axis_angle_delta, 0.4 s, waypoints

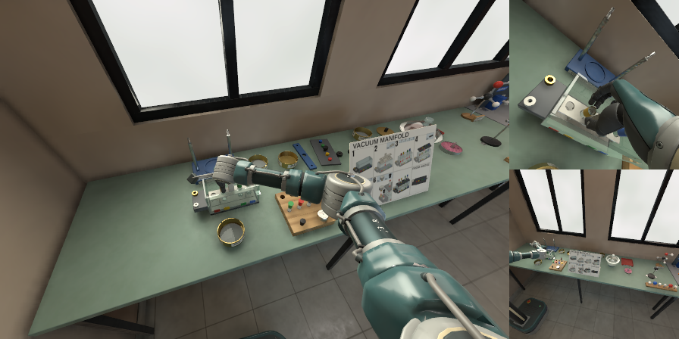R 629 8 107, 0 1 -100, 100 9 0, 26, tips 15 26 124, 23 67 125, 6 67 125, -10 40 66, -21 40 59. Base. Head -12 46. Camera 132 -20 704, 68 -14 -72, -21 -98 0

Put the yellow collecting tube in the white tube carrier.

position: 0.1 -0.4 3.5; rotation: 0.32 -0.95 -0.01 1.0; gripper: 2.8; thumb: 0.0 0.0 0.0; index: 0.0 0.0 0.0; middle: 0.0 0.5 0.1; ring: 0.0 0.0 0.0; little: 0.0 -0.1 0.1
base: 0.0 0.0 0.0
